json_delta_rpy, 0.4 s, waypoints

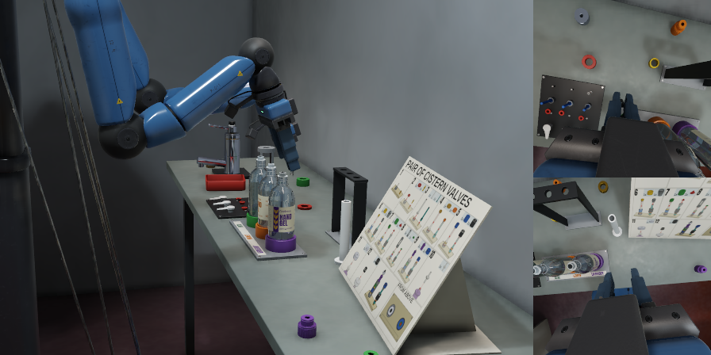R 487 -170 1091, 34 2 -94, 7 -100 0, 32. L 621 214 979, 34 0 -94, 0 -100 0, 9. Base. Camera 49 -1604 1383, 26 94 -23, 97 -26 2

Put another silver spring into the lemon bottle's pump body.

{"right": {"position": {"x": -0.2, "y": -0.1, "z": 0.1}}, "left": {"position": {"x": -59.5, "y": -104.6, "z": 68.5}, "rotation": {"roll": -0.2, "pitch": 0.0, "yaw": -0.1}, "grip": 0.00}, "base": {"forward": -0.1, "left": 0.0, "turn_left": 0.0}}
